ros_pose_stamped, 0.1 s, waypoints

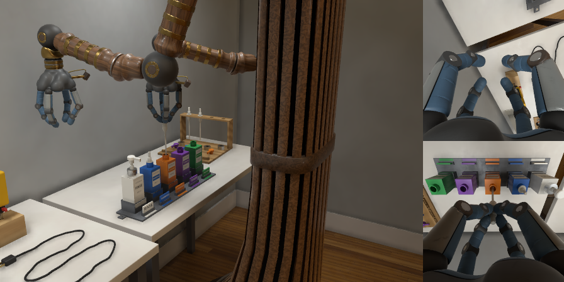R 396 54 310, 0 2 -100, 70 71 1, 10, tips 0 -15 179, 14 0 179, 0 14 179, -16 0 179. L 614 364 340, 0 -1 -100, -91 -43 0, 50, tips 0 35 178, 34 0 179, 0 -35 179, -35 0 179. Base. Camera -549 1271 698, 49 -82 -30, -86 -52 0
right_pose: {position: {x: 0.3959, y: 0.0540, z: 0.3102}, orientation: {x: -0.381, y: -0.925, z: -0.008, w: 0.003}}
right_gripper: {position: 0.0096}
right_thumb: {thumb_x: 0.0000, thumb_y: -0.0148, thumb_z: 0.1785}
right_index: {index_x: 0.0138, index_y: -0.0001, index_z: 0.1792}
right_middle: {middle_x: -0.0001, middle_y: 0.0144, middle_z: 0.1785}
right_ring: {ring_x: -0.0159, ring_y: 0.0000, ring_z: 0.1790}
left_pose: {position: {x: 0.6143, y: 0.3636, z: 0.3399}, orientation: {x: 0.844, y: -0.536, z: 0.002, w: 0.002}}
left_gripper: {position: 0.0499}
left_thumb: {thumb_x: 0.0000, thumb_y: 0.0350, thumb_z: 0.1785}
left_index: {index_x: 0.0345, index_y: 0.0000, index_z: 0.1786}
left_middle: {middle_x: 0.0000, middle_y: -0.0345, middle_z: 0.1787}
left_ring: {ring_x: -0.0346, ring_y: 0.0001, ring_z: 0.1786}
base: {forward: 0.0000, left: 0.0000, turn_left: 0.000}

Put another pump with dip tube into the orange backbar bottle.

right_pose: {position: {x: 0.3956, y: 0.0540, z: 0.2946}, orientation: {x: -0.381, y: -0.925, z: -0.001, w: 0.000}}
right_gripper: {position: 0.0000}
right_thumb: {thumb_x: 0.0000, thumb_y: -0.0040, thumb_z: 0.1725}
right_index: {index_x: -0.0042, index_y: 0.0000, index_z: 0.1687}
right_middle: {middle_x: -0.0001, middle_y: -0.0020, middle_z: 0.1687}
right_ring: {ring_x: 0.0030, ring_y: -0.0001, ring_z: 0.1680}
left_pose: {position: {x: 0.6144, y: 0.3637, z: 0.3397}, orientation: {x: 0.846, y: -0.533, z: 0.001, w: 0.002}}
left_gripper: {position: 0.0507}
left_index: {index_x: 0.0346, index_y: 0.0000, index_z: 0.1784}
left_middle: {middle_x: 0.0000, middle_y: -0.0347, middle_z: 0.1784}
left_ring: {ring_x: -0.0347, ring_y: 0.0000, ring_z: 0.1784}
base: {forward: 0.0002, left: 0.0003, turn_left: 0.000}
